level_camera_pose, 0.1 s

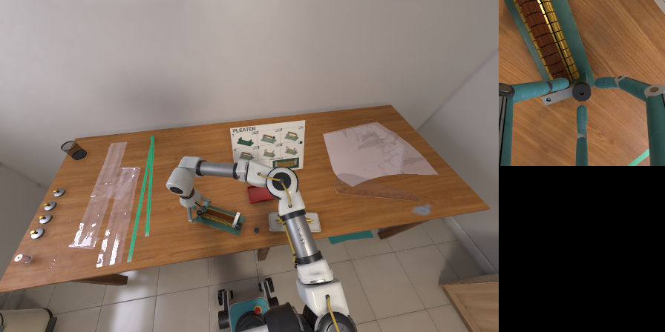R -245 863 336, 0 100 0, -93 0 -37, 43, tips 0 -28 199, 24 14 199, -24 14 199. Camera 1762, 0 82 58, 100 0 0
R439716334500600500407500463043t500500500i500500500m500500500

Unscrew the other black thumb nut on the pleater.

R439717334500600500407500463043t500501500i501500500
